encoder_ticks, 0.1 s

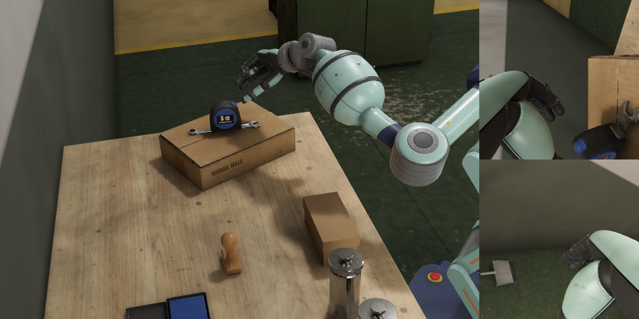R joints 124 10 -85 90 -94 95 -100, 503 62 1254, 0 0 -100, 100 0 0, 96, tips 15 -12 123, 21 106 124, 4 106 125, -13 107 122. L joints 29 69 -13 113 50 -58 -34, 595 457 1065, 57 54 -62, -69 73 0, 60, tips 15 -10 124, 23 -84 125, 7 -85 126, -10 -40 66. Torso joints 399. Camera -176 1501 1726, 51 -66 -55, -82 -57 -6
3457,2158,1085,3068,980,3126,905,96,15,-12,123,21,106,124,4,106,125,-13,107,122,2377,2829,1898,3331,2614,1388,1661,60,15,-10,124,23,-84,125,7,-85,126,-10,-40,66,399

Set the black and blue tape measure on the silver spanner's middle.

3457,2158,1085,3067,980,3125,905,96,15,-12,123,21,106,124,4,106,125,-13,107,122,2388,2852,1915,3399,2624,1333,1710,60,15,-9,124,23,-85,125,7,-85,126,-10,-40,65,399
